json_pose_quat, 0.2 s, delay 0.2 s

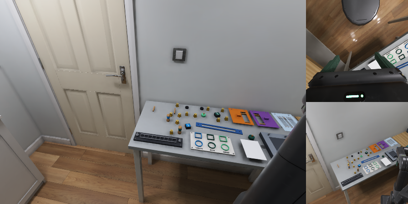R 429 -93 1048, 0 0 -100, 0 100 0, 110. Base. Camera -106 62 1507, 58 58 -57, 71 -71 0
{"arm": {"position": [0.429, -0.093, 1.048], "rotation": [0.000, 0.000, -1.000, 0.000], "gripper": 0.110}, "base": [0.000, 0.000, 0.000]}

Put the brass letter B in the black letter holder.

{"arm": {"position": [0.430, -0.092, 1.048]}, "base": [0.100, 0.043, 0.045]}
